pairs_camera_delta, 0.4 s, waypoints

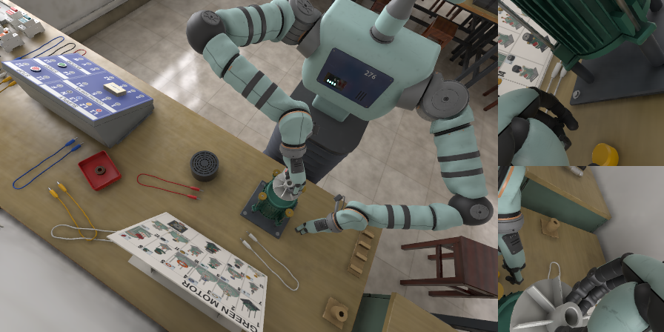R 119 52 689, -15 43 89, 24 89 -39, 20, tips 13 20 104, 20 52 105, 6 52 105. L 208 233 874, -15 43 89, 96 -15 24, 25, tips 14 -13 90, 13 -66 91, 5 -36 62. Base. Camera 1659, 15 -43 -89

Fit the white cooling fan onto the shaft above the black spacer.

R: position x=-3 y=+8 z=+12 grip=-14 thumb thumb_x=+0 thumb_y=+7 thumb_z=-1 index index_x=-1 index_y=-3 index_z=-1 middle middle_x=+0 middle_y=-3 middle_z=-1 | L: position x=+0 y=+0 z=+0 grip=-1 thumb thumb_x=+0 thumb_y=-1 thumb_z=+1 index index_x=+0 index_y=-1 index_z=+0 middle middle_x=+0 middle_y=+0 middle_z=+0 | base forward=+0 left=+0 turn_left=+0.0
